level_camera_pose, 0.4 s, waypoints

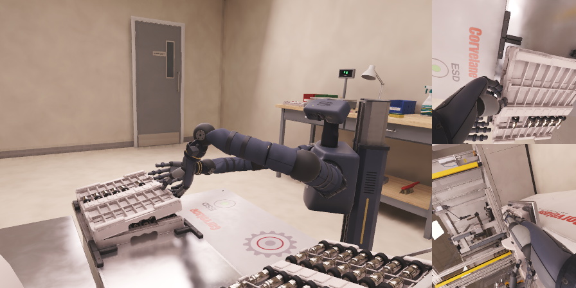R -173 311 1117, -29 -62 -73, -79 59 -17, 29, tips 56 104 74, 27 141 100, 5 153 102, -18 145 97, -40 123 85. L -164 345 931, -90 41 14, -41 -91 2, 8, tips 17 -57 120, 21 -80 125, 4 -81 125, -12 -78 122, -27 -80 109. Camera 1158, 1 21 98, 100 -4 0
R457578529471438427421559483029t500500500i500500500m500500500r500500500l500500500 L459586483410541514459409502008t500500500i500500500m500500500r500500500l500500500

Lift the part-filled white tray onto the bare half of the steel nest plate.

R454577528470439427421559483028t500501500i500502497 L459586483410541514459409502010t500502501i499498500m500498500r500498500l500498500
